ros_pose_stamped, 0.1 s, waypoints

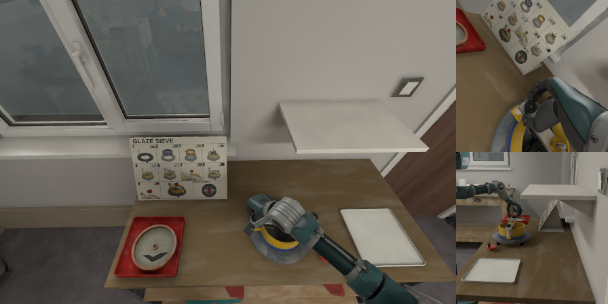R 462 -119 144, 0 -1 -100, 93 38 -1, 39, tips 16 20 124, 24 74 126, 6 74 125, -10 41 63, -22 40 58. Base. Camera 134 -8 819, 70 -3 -71, -4 -100 0
pose: {position: {x: 0.4619, y: -0.1195, z: 0.1444}, orientation: {x: 0.559, y: 0.829, z: -0.003, w: 0.000}}
gripper: {position: 0.0389}
thumb: {thumb_x: 0.0159, thumb_y: 0.0202, thumb_z: 0.1240}
index: {index_x: 0.0238, index_y: 0.0740, index_z: 0.1257}
middle: {middle_x: 0.0061, middle_y: 0.0741, middle_z: 0.1252}
ring: {ring_x: -0.0100, ring_y: 0.0410, ring_z: 0.0635}
little: {little_x: -0.0218, little_y: 0.0397, little_z: 0.0578}
base: {forward: 0.0000, left: 0.0000, turn_left: 0.000}

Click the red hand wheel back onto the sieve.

pose: {position: {x: 0.4621, y: -0.1198, z: 0.1444}, orientation: {x: 0.558, y: 0.830, z: -0.003, w: 0.000}}
gripper: {position: 0.0394}
thumb: {thumb_x: 0.0155, thumb_y: 0.0198, thumb_z: 0.1238}
index: {index_x: 0.0235, index_y: 0.0740, index_z: 0.1261}
middle: {middle_x: 0.0061, middle_y: 0.0738, middle_z: 0.1251}
ring: {ring_x: -0.0100, ring_y: 0.0410, ring_z: 0.0654}
little: {little_x: -0.0214, little_y: 0.0395, little_z: 0.0587}
base: {forward: -0.0001, left: 0.0002, turn_left: 0.000}
